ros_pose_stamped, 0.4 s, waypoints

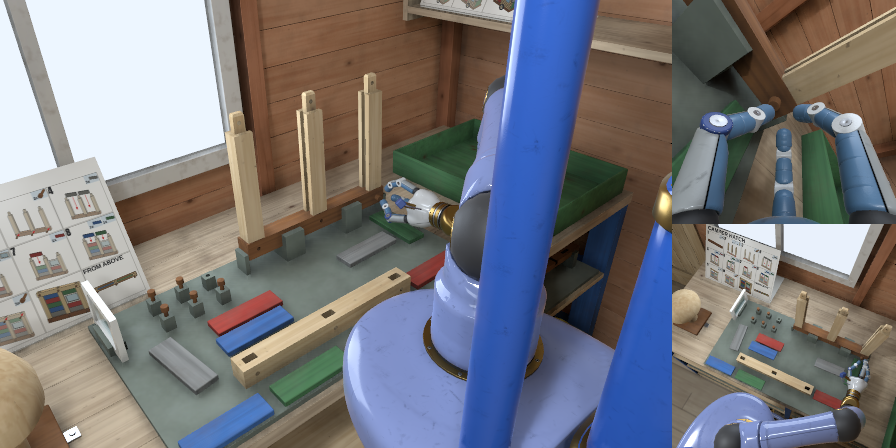R 588 -332 855, 99 1 -11, 7 -87 49, 23, tips 0 -20 146, 17 10 146, -17 10 146. Base. Camera -272 500 1519, 67 -52 -53, -63 -78 -3
pose: {position: {x: 0.5882, y: -0.3325, z: 0.8552}, orientation: {x: 0.720, y: 0.196, z: 0.644, w: 0.168}}
gripper: {position: 0.0231}
thumb: {thumb_x: 0.0000, thumb_y: -0.0198, thumb_z: 0.1462}
index: {index_x: 0.0166, index_y: 0.0099, index_z: 0.1464}
middle: {middle_x: -0.0169, middle_y: 0.0097, middle_z: 0.1462}
base: {forward: 0.0000, left: 0.0000, turn_left: 0.000}

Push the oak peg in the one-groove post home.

pose: {position: {x: 0.6001, y: -0.3375, z: 0.8577}, orientation: {x: 0.720, y: 0.196, z: 0.644, w: 0.168}}
gripper: {position: 0.0234}
thumb: {thumb_x: 0.0000, thumb_y: -0.0199, thumb_z: 0.1462}
index: {index_x: 0.0168, index_y: 0.0095, index_z: 0.1458}
middle: {middle_x: -0.0174, middle_y: 0.0095, middle_z: 0.1461}
base: {forward: 0.0004, left: 0.0001, turn_left: 0.000}
